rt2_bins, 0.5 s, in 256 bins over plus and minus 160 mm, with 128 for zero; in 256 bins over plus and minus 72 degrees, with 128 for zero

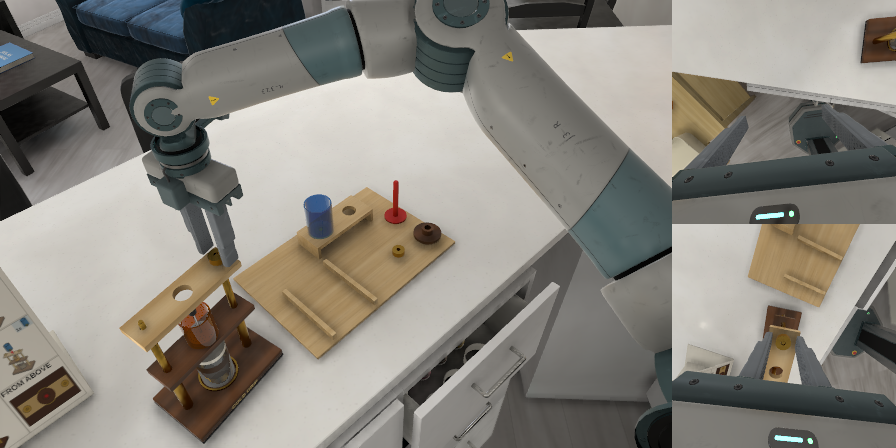R 696 -195 273, 0 0 -100, -100 2 0, 40. L 590 260 276, 0 0 -100, 0 -100 0, 128. Base. Camera 230 130 829, 43 -58 -70, -84 -54 -7

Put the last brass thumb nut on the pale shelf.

0 98 53 125 128 128 162 163 128 128 128 128 128 128 0 128 128 128
